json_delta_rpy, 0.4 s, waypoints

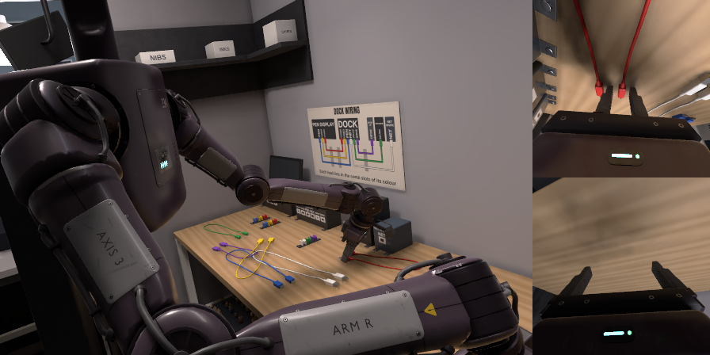R 628 -223 91, 42 13 -90, -30 95 -1, 110. L 506 440 17, -37 24 -90, -55 -84 0, 29. Base. Camera 339 -648 554, -5 97 -22, 99 1 -15

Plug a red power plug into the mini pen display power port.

{"right": {"position": {"x": 0.0, "y": 0.0, "z": 0.1}}, "left": {"position": {"x": -0.2, "y": -0.1, "z": -0.2}, "rotation": {"roll": 0.0, "pitch": -0.1, "yaw": 0.0}, "grip": 0.00}, "base": {"forward": 0.1, "left": -0.2, "turn_left": 0.0}}
